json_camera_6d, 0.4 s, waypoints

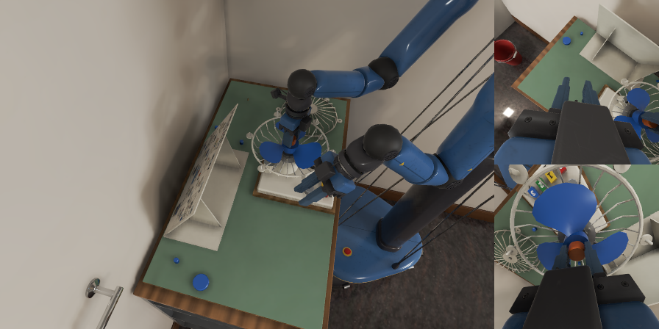R 141 -82 967, 0 56 83, -63 64 -44, 31. L 139 76 748, -63 55 55, -21 -81 55, 28. Base. Camera 1806, 0 -57 -82
{"right": {"position": [0.141, -0.082, 0.967], "rotation": [0.773, 0.524, -0.357, -0.635, 0.637, -0.438], "gripper": 0.031}, "left": {"position": [0.139, 0.076, 0.748], "rotation": [-0.747, -0.230, -0.623, -0.212, -0.806, 0.552], "gripper": 0.028}, "base": [0.000, 0.000, 0.000]}

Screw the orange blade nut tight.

{"right": {"position": [0.141, -0.083, 0.966], "rotation": [0.228, 0.803, -0.550, -0.974, 0.188, -0.129], "gripper": 0.000}, "left": {"position": [0.139, 0.076, 0.748], "rotation": [-0.747, -0.230, -0.623, -0.212, -0.806, 0.552], "gripper": 0.027}, "base": [0.000, 0.000, 0.000]}
